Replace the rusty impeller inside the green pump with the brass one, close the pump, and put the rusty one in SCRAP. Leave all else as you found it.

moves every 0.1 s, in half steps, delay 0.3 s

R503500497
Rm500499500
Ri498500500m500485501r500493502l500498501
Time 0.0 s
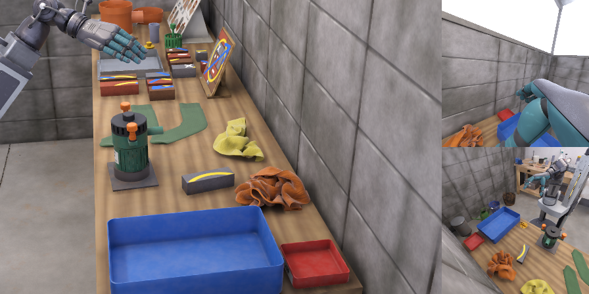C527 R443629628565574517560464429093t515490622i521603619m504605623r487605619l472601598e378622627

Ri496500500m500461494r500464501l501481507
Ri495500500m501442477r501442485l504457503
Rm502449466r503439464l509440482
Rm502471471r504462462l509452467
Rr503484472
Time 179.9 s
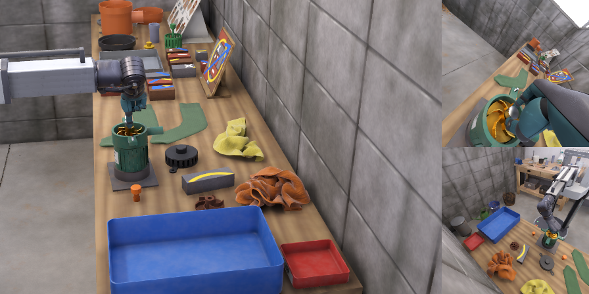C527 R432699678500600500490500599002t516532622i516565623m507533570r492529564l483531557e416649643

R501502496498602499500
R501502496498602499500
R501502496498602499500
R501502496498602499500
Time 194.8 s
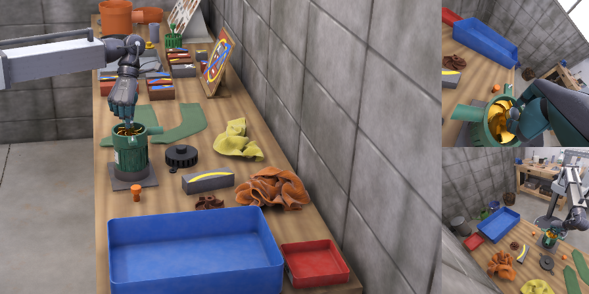C527 R432700678501600500482500402002t514531622i516564622m507533570r492529564l483531557e412650692

Rt499500500i500501500r500500501
Rt499500500r499500500
R500498497502496501500t499500500i500501500r500500499
R501498498502474501500t500500499i500501500r500500499
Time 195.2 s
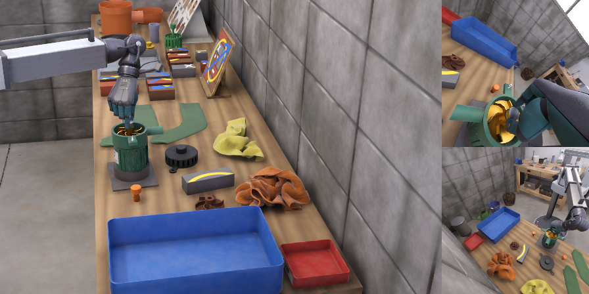C527 R431700678500600499482499402003t515530622i515564622m507533570r492529564l483531557e412650692

R501498498501448498500t500498499i500503500
R500500497501420498500t501495499i500506500m500500504r500500503l500500503
R500500497500400500500t501494500m500501506r499501506l500500505
R498500499500390500500t501497500m500502511l500501510
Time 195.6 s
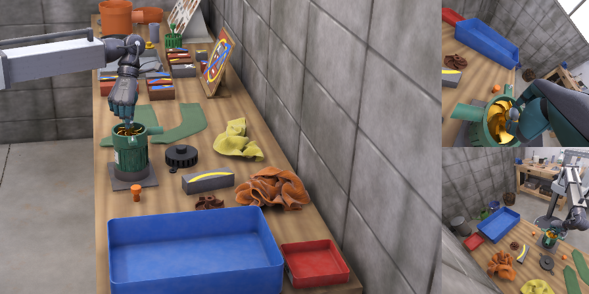C527 R432700678499600500490500401006t514528622i516566622m507533570r492529565l483531557e411650691

R498500499501388498500t500499501m500501506l500500505
R500500497503386500500r500501503l500500503
R501500498503386500500m499501505r500501503l500500502
R501500498504386498500t500501500r500501503
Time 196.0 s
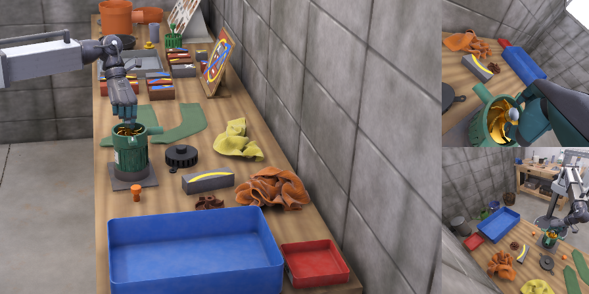C527 R432700678499600500555500416015t515523621i516571623m507534577r492529570l483531562e394649684

R501500498504388498500m500501505r500501503l500501502
R500500497504388498500m500501503r500501503l500501502
R501498498504388498500m500501502l500501505
R503498497504388498500
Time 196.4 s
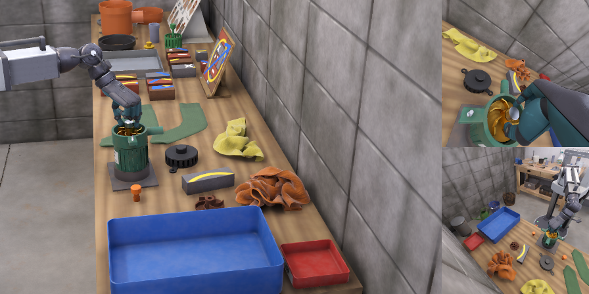C527 R431700679499600499599501484015t515523622i516572623m506535583r492530574l482531565e383649666

R503498497503388500500m500501501
R504498498504386501500
R503498500504386501500
R503500497504386501500
